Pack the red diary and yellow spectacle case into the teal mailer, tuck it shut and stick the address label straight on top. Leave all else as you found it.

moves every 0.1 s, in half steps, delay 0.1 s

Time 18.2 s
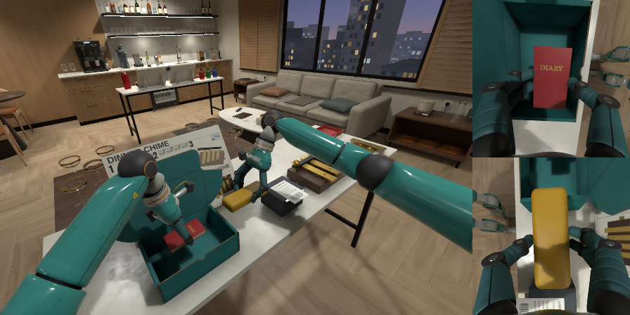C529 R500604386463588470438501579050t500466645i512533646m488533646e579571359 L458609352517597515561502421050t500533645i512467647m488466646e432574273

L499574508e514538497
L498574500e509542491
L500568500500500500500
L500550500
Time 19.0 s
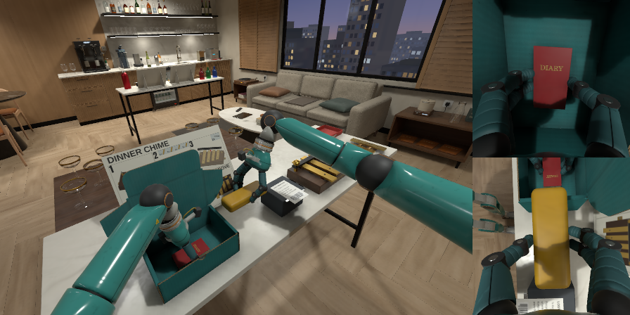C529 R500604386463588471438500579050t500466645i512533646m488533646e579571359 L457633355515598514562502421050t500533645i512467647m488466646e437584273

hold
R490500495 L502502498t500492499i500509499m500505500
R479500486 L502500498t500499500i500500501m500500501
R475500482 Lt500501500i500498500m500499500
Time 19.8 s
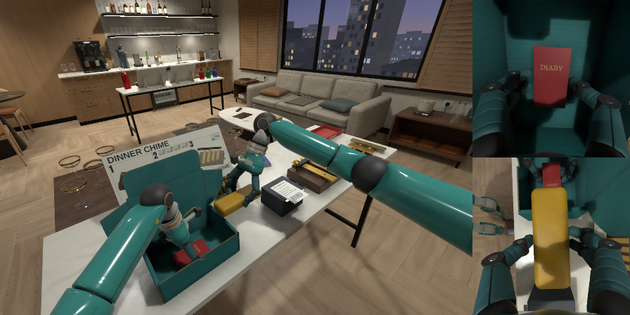C529 R495604382463588471438500579050t500466645i512533646m488533646e576572358 L458633355515598514562502421055t500536646i512464647m488464646e437583273

R477500482 L496410498
R477500482 L487400489504500500500m500499500e480462498
R477500482 L472402476508498501500e467470479
R475500482 L445414456514496501500i500499500
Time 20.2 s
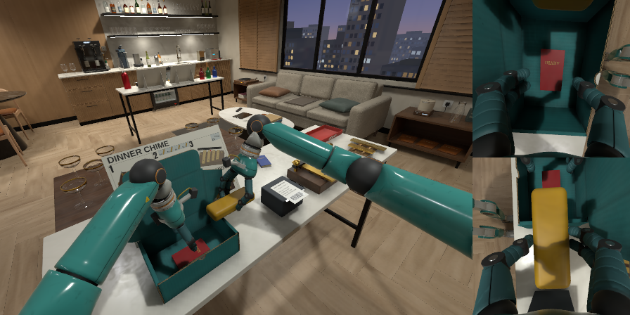C529 R489604377463588471438500579050t500466645i512533646m488533646e572573357 L456613354515598516562504421067t500543646i512459647m488458647e434575273

R475500482 L424422438518496501500
R475502482 L417430430520494500500
R475500482 L417430432522494500500
R477500484 L412430437522494500500e452488412
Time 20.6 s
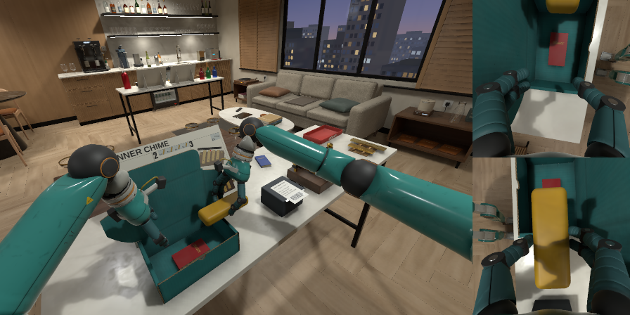C529 R483605373463588471438500579050t500466645i512533646m488533646e569573356 L442595342513595529565514425068t500543646i512458647m488458646e420571258

R471500480 L409434453522494500500e464488425
R445502460 L408454501524494502500e483490463
R420508442 L414476546524494502500
R412514439 L447490542
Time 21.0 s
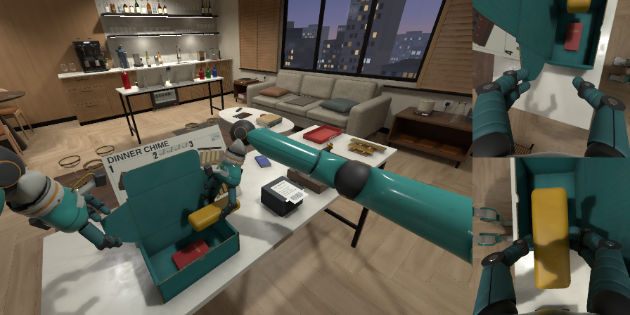C529 R476605367463588471438500579050t500466645i512533646m488533646e563573354 L422582334511588546568528432068t500543646i512458647m488458646e413569243

R424530444500502500500 L483500517504498500500
R451546462
R479560482
R494568496e501526492
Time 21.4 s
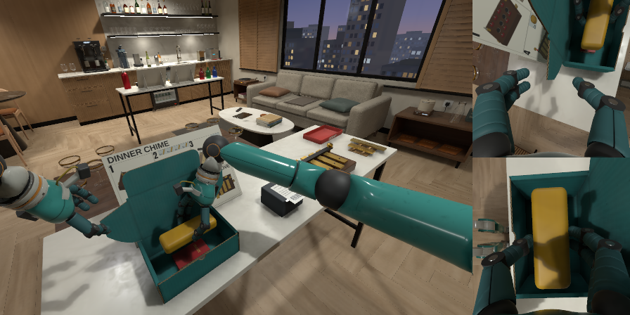C529 R460611356463588471439500579050t500466645i512533646m488533646e550575348 L415580340510585552569532435068t500543646i512458647m488458646e413568245

R500564502
R502548502
R500532498
R500516500
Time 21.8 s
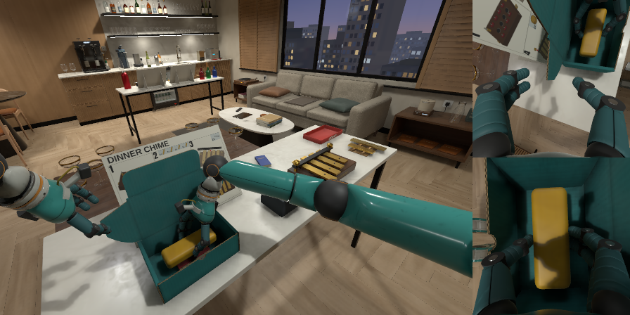C529 R459625356463588471439500579050t500466645i512533646m488533646e551581346 L415580340510585552569532435068t500543646i512458647m488458646e413568245

hold
R500500500
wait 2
Rt500509498i500493499m500494499 Lt500492500i500508500m500508500
R500498500t500501500i500499500m500499500 Lt500488500i500512500m500512500
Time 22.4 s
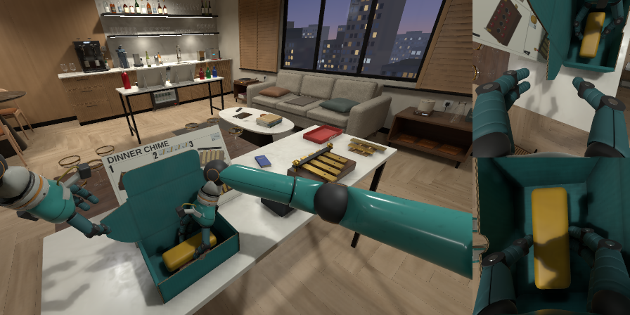C529 R459627355463588471439500579050t500466645i512533646m488533646e550582346 L415580340510585552569532435068t500543646i512458647m488458646e413568245

Rt500499500i500502500m500501500 Lt500488500i500512500m500512500
R500494500t500498500i500503500m500503500 Lt500497500i500503500m500502500
R500480500t500497500i500504500m500504500 Lt500491498i500507498m500507499
R502460502t500493500i500506500m500507500 Lt500498500i500502500m500501500
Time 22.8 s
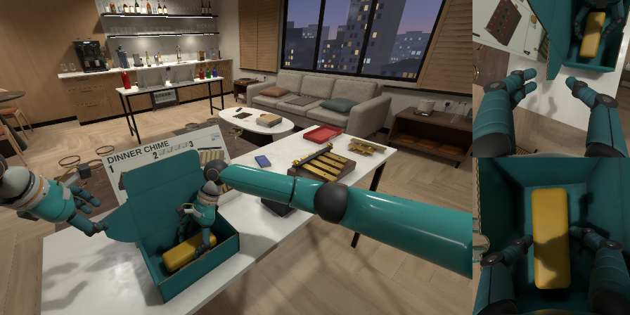C529 R459627355463588471439500579054t500464645i512535647m488535646e550582346 L415580340510585552569532435046t500532646i512469647m488469647e413568245

R502436502t500494500 Lt500492498i500506499m500506499
R506418504i500504500 Lt500501501i500500501m500501501
R525412518504502502500t500499500
R550416534510504505500 Li500498500
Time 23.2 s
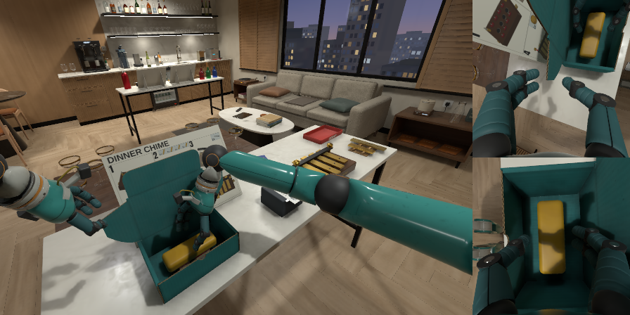C529 R459613356462588472439500579067t500457645i512541647m488541646e551576348 L415580340510585552569532435036t500526645i512474646m488473646e413568245

R569424547512506507500 L500500500
R578432554514508507500 Lt500501500
R582434558514508507500e584476530
R580434560514508507500e580472524
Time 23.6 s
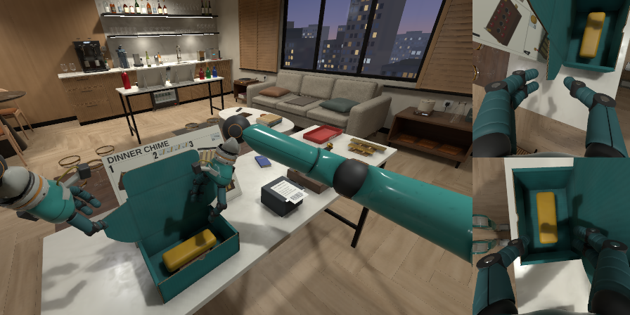C529 R471598364458588480442491581067t500457645i512542647m488542646e565571355 L415580340510585552569532435039t500528646i512472646m488472647e413568245

R573436566515508509500e571472517
R559440571517508509500
R518460580516508507500
R478480581514508507500
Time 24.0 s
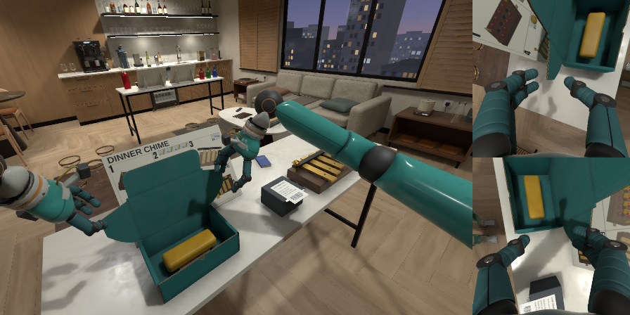C529 R489582380450587495450476583068t500457645i512542647m488542646e580565360 L415580340510585552569532435040t500529646i512472646m488472647e413568245

R470494554510506505500
R484498525
hold
hold
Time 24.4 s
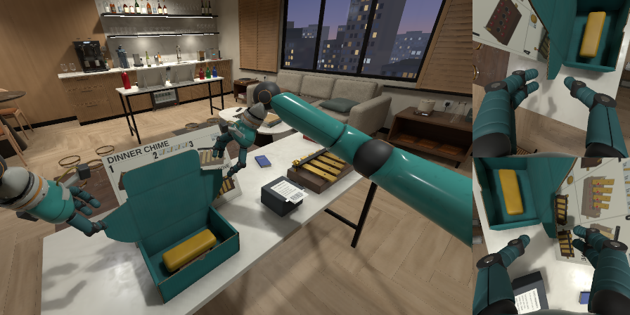C529 R485579392447585503454469583068t500457645i512542647m488542646e576562360 L415581340510585552569532435040t500529646i512472646m488472647e413568245

hold
hold
hold
R496506502t500504500i500496500m500496500 L502506504t500495500i500504501m500505500
R492512501t500512500i500488500m500488500 L503512508t500488500i500511501m500512500
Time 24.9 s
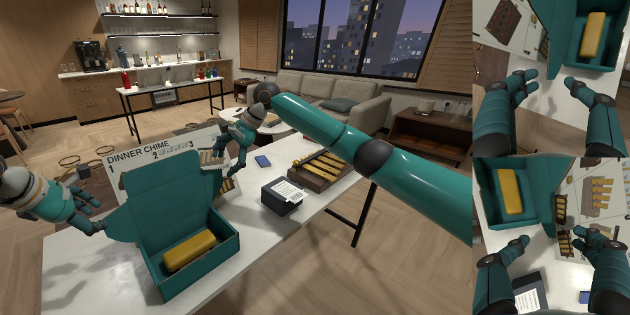C529 R485579393447585503454468583068t500457645i512542647m488542646e575562360 L415580340510585552569532435040t500529646i512472646m488472647e413568245

R490516501t500512500i500488500m500488500 L503516510t500491500i500508500m500504500
R490514501t500512500i500488500m500488500 L503514510t500495499i500505499m500505499
R490514501t500512500i500488500m500488500 L503514510t500497500i500504500m500504500
R490514501t500512500i500488500m500488500 L501514510t500495499i500504499m500505499
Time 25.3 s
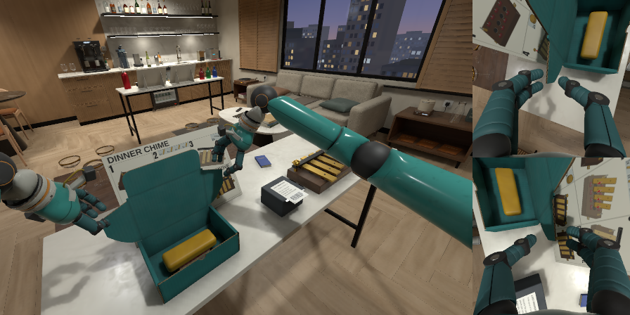C529 R483582393447585503454468583043t500469645i512530647m488530647e574563359 L416583342510585552569532435023t500519645i512480647m488480647e414570246

R492516501t500505500i500496500m500496500 L501516510t500490496i500508497m500508497
R492516499t500505499i500496499m500496499 L501516510t500498499i500503499m500503499
R492514499t500503500i500497500m500497500 L501516508t500503501i500500501m500499501
R490514499t500504499i500497499m500497499 L503516508i500498502
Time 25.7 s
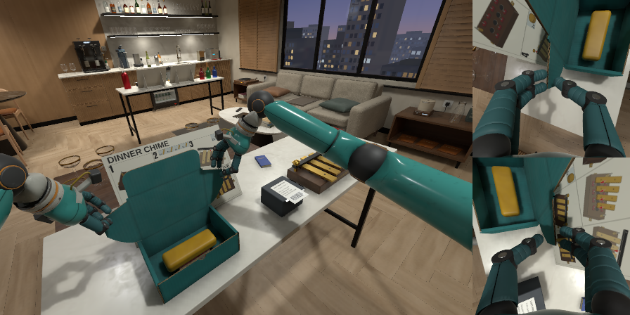C529 R481585393447585503454468583024t500479645i512521646m488521646e573564359 L416586344510585552569532435009t500512643i512486645m488486645e415571247

R490514501t500509497i500493498m500493498 L503514510
R492514501t500501500i500499500m500499500 L501514510
R494512502t500504499i500496500m500497500 L501512508
R494510500t500497502i500500501m500500501 L502510506
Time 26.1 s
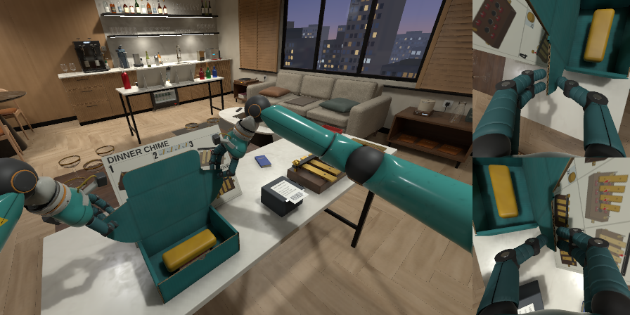C529 R479589393447585503454469583012t500486643i512516645m488516645e571566358 L417590346510585552569532435016t500517645i512484647m488484647e415572248

R496504500t500502500i500498500m500498500 L500506502
Rt500497502i500501501m500501501
Rt500498501
hold
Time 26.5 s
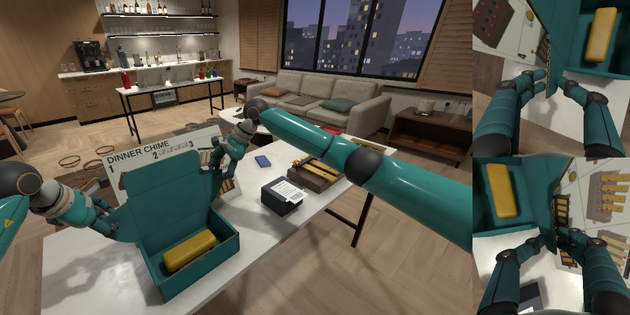C529 R478590393447585503454468583012t500486645i512515646m488515646e570566358 L417591347510585552569532435016t500517645i512484647m488484647e416573248

Rt500504500i500496500m500496500 Lt500497501i500505500m500504500
Rt500505500i500495500m500495500 Lt500496501i500506500m500505500
Rt500505500i500495500m500495500 Lt500495500i500506500m500505500
Rt500505500i500495500m500495500 Lt500494500i500506500m500505500
Rt500505500i500495500m500495500 Lt500494500i500506500m500505500
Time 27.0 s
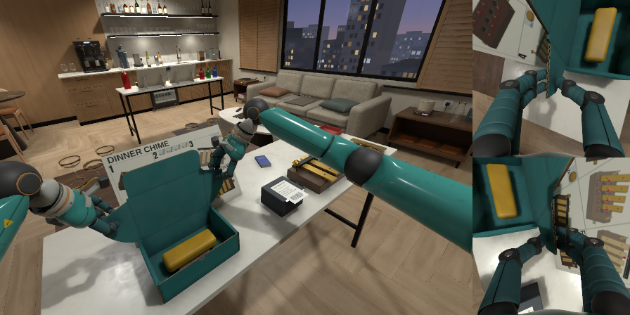C529 R478590393447585503454468583008t500488645i512512647m488513647e570566358 L417591347510585552569532435009t500514646i512488647m488488647e416573248

Rt500505500i500494500m500495500 Lt500495500i500505500m500506500
Rt500501500i500499500m500499500 Lt500498499i500503499m500501499
Rt500510495i500492496m500493496 Lt500490494i500509495m500507496
Rt500519489i500485492m500486492 Lt500481489i500516491m500514492
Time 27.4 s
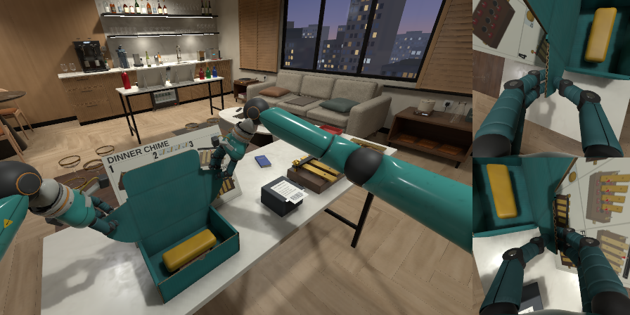C529 R478590393447585503454468583001t500491646i512509648m488509647e570566358 L417591347510585552569532435001t500510646i512492648m488492647e416573248

Rt500525485i500481490m500481490 Lt500475485i500520489m500518491
R500500500500504500500t500523486 L502498500500498500500
R505500492494518496500i500481490 L506498494494482494500t500477487
R507500484487536491500 L513498489489464489500
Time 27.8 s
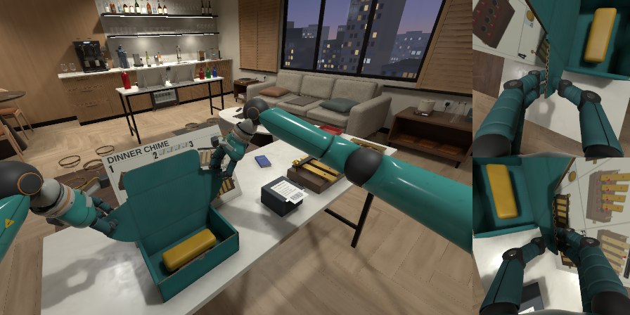C529 R478590393448585504456469585000t500493645i512507646m488508646e570566358 L417591347509585551571531436000t500508644i512493646m488493646e416573249

R507498483483544493500 L517498487487456485500
R505498480483544493500 L517500489489456483500e505504510
R503500480480544495500 L521500492489456483500e507508513
R500500478480544498500i500483492m500480490 L521500494491456481500i500517491m500519490
